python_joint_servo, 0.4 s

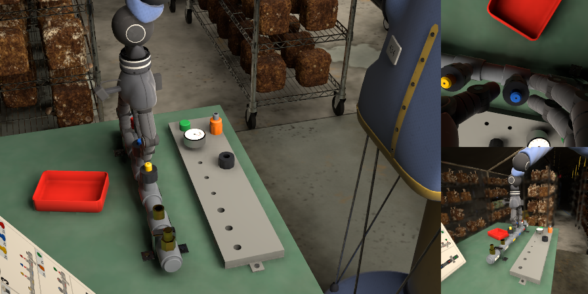R joints 132 16 -132 111 -50 28 -101, 710 -35 85, 1 1 -100, 18 -98 -1, 38, tips 0 -31 176, 15 29 178, -15 29 178. Torso joints 570. Camera 832 1075 862, -21 -79 -58, -97 25 1
arm.servo_j([2.310, 0.275, -2.304, 1.931, -0.865, 0.489, -1.754])
arm.gripper.move(0.038)
arm.move_thumb(0.000, -0.031, 0.176)
arm.move_index(0.015, 0.029, 0.178)
arm.move_middle(-0.015, 0.029, 0.178)
torso.move(0.570)

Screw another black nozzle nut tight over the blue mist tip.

arm.servo_j([2.373, 0.222, -2.405, 1.942, -0.737, 0.520, -2.534])
